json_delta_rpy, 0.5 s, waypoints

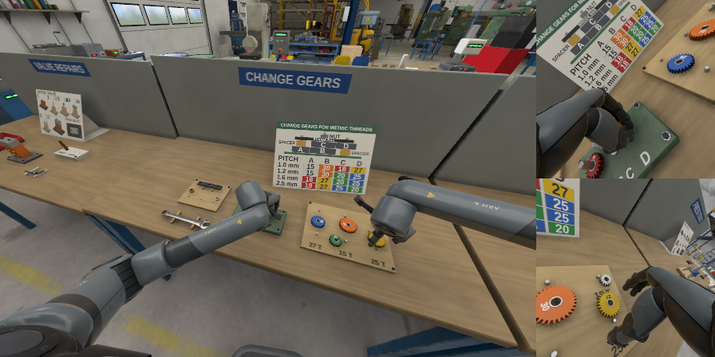R 477 -324 70, 1 0 -100, 48 -88 1, 76, tips 17 0 124, 28 93 125, 6 93 125, -13 40 67. L 551 50 39, -1 2 -100, -93 36 1, 1, tips 18 -36 122, 24 -52 122, 6 -57 123, -14 -43 56. Base. Head 7 42. Camera 132 10 602, 74 9 -67, 12 -99 0

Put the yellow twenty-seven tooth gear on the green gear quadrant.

{"right": {"position": {"x": 11.7, "y": -2.5, "z": -10.2}, "rotation": {"roll": 0.0, "pitch": 0.3, "yaw": -0.2}, "grip": 0.71, "thumb": {"thumb_x": 0.0, "thumb_y": 4.0, "thumb_z": 0.0}, "index": {"index_x": 0.0, "index_y": -3.0, "index_z": 0.0}, "middle": {"middle_x": 0.0, "middle_y": -5.0, "middle_z": 0.0}, "ring": {"ring_x": -0.1, "ring_y": 0.1, "ring_z": -0.5}}, "left": {"position": {"x": 1.0, "y": 0.2, "z": -2.5}, "rotation": {"roll": 0.1, "pitch": 0.3, "yaw": 0.0}, "grip": 0.00, "index": {"index_x": 0.0, "index_y": 0.0, "index_z": 1.0}, "middle": {"middle_x": 0.0, "middle_y": -0.1, "middle_z": 0.0}, "ring": {"ring_x": 0.1, "ring_y": 0.0, "ring_z": -0.1}}, "head": {"pan": 0.2, "tilt": 0.0}}
